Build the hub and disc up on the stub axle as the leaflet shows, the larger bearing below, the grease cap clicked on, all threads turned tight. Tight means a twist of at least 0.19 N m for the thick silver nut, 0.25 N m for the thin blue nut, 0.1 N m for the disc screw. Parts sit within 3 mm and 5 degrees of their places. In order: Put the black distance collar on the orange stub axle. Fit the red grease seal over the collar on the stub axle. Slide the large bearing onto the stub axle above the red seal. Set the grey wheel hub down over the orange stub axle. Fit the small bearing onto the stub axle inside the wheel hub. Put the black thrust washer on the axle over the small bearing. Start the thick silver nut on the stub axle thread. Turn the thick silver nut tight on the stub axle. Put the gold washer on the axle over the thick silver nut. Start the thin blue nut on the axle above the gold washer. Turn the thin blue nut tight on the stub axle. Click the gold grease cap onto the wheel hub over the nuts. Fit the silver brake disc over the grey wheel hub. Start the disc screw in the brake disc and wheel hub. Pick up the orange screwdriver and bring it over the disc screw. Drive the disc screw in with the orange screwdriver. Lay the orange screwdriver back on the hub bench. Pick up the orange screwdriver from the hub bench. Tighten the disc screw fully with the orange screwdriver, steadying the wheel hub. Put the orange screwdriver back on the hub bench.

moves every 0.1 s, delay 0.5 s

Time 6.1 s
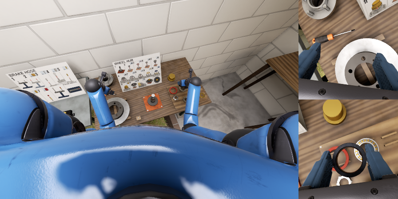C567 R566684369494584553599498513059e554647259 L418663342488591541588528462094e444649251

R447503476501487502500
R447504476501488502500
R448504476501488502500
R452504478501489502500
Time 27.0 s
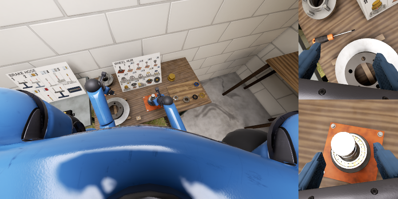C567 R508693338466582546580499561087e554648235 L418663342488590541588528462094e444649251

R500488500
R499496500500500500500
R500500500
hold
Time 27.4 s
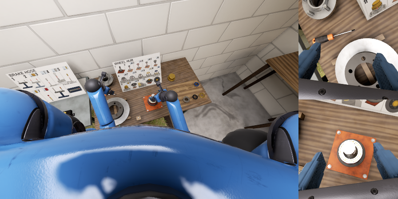C567 R509671337466582546577496563087e553648239 L418663342488591541588528462094e444649251

B500501500
B503509501
B508523503
B513537504
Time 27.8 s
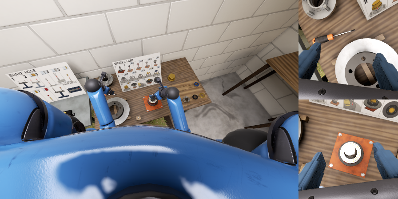C567 R509667337466582545576496564087e552649240 L418663342488590541588528462094e444649251

B516544504
B516544505
B513536504
B508522502
hold
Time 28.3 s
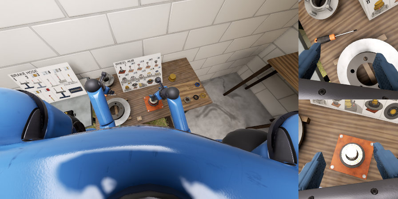C567 R507667338465582546576496564087e546649243 L416662343488590541588529463094e439649254

hold
hold
hold
hold
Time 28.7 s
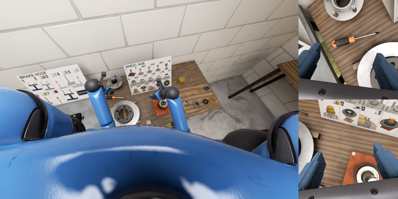C567 R510667336467583545576495564087e555648239 L419664342489591540589527462094e447648250

hold
hold
hold
hold
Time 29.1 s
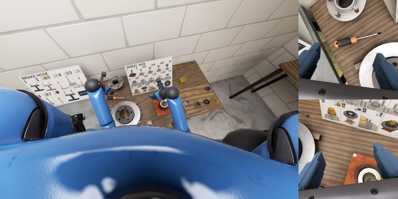C567 R508667338466582546576496564087e550649241 L417662343488590541588529462094e442649252

hold
R501501500 L501501500
R498507501e500507500 L498507501e500507500
R498515501e500515500 L498515501e500515500
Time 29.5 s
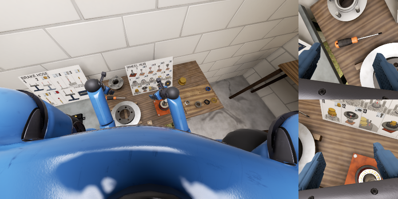C567 R509667337467583545576496564087e554648239 L418664342489591541588528462094e446648251

R499521500e500520499 L499522500e500520499
R500524500e501521498 L500525500e501521497
R501523499e500521499 L501523499e501521498
R501521499e500521499 L501520499e500521499
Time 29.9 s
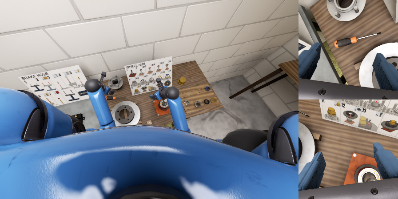C567 R508667337466582546576496564087e551649240 L417663343488590541588529462094e444649252

R500520500e500521500 L500520500e500521500
R500519500e500521501 L500519500e500520501
R500513500e499520503 L500514500e499520503
R500505500e499512502 Le499512503
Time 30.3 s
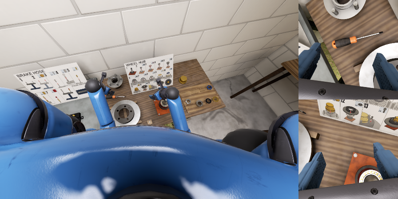C567 R509669337466582545576496564087e553648239 L418665342488591541588528462094e445649250

L500500500
R500500500
hold
hold
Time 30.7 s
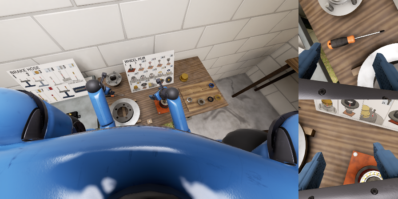C567 R509668337466582545576496564087e552650240 L418664342488591541588528462094e444650251

L499504509497507502471
L499508519493515505460
L498512530490523507460
L498514537487530507460
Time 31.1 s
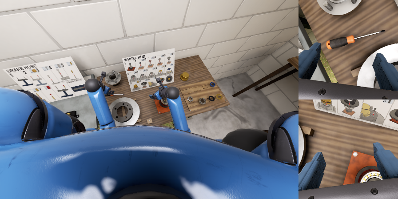C567 R509667337466582545576496564087e552649240 L418663342488590541588528462094e444649251

L498515541486534507460
L497516542487536506460
L497515542487536505460
L497514541487536503460
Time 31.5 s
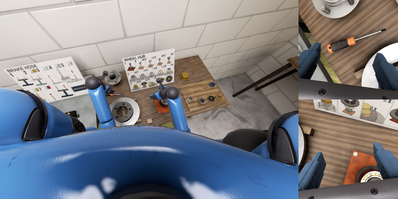C567 R509667337466582546576496564087e552649241 L417665347489592538582529451092e443648257

L498514541488536501500
L498514539490535500500
L498511530493527499500
L498507520495518499500
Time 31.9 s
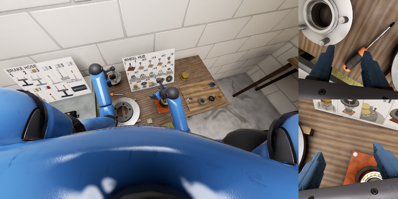C567 R509667337466582545576496564087e552648240 L416673366495598520538520410034e436642285

L499503510498510500500
hold
hold
hold
